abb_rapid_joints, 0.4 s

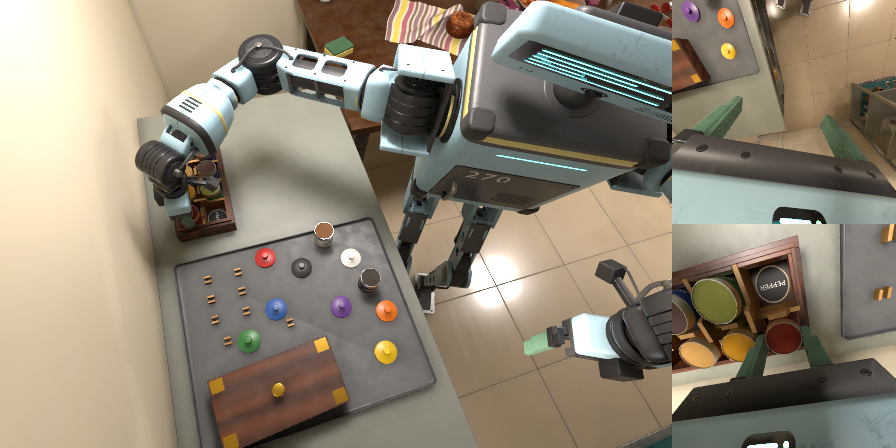R joints 126 111 -114 86 -96 84 -138, 226 -718 70, 0 0 -100, 91 42 0, 46. L joints 123 10 -76 76 -78 109 -110, 480 21 355, 0 -1 -100, 0 100 -1, 110. Torso joints 475. Base. Camera 633 -360 946, -45 0 -89, -15 99 8
T_ROB_R: MoveAbsJ [126.4,110.5,-113.7,86.3,-96.4,83.7,-137.6], vmax, fine, tool0;
T_ROB_R: g_MoveTo 46.5;
T_ROB_L: MoveAbsJ [123.4,10.1,-76.2,76.1,-77.7,109.3,-109.7], vmax, fine, tool0;
T_ROB_L: g_MoveTo 110.0;
Set_torso [474.6];
Set_base [0.0,0.0,0.0];

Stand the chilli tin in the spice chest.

T_ROB_R: MoveAbsJ [125.8,110.7,-111.3,86.8,-96.2,85.9,-137.5], vmax, fine, tool0;
T_ROB_R: g_MoveTo 61.5;
T_ROB_L: MoveAbsJ [123.6,10.2,-76.1,76.2,-77.7,109.3,-109.7], vmax, fine, tool0;
Set_base [0.2,-0.1,0.0];
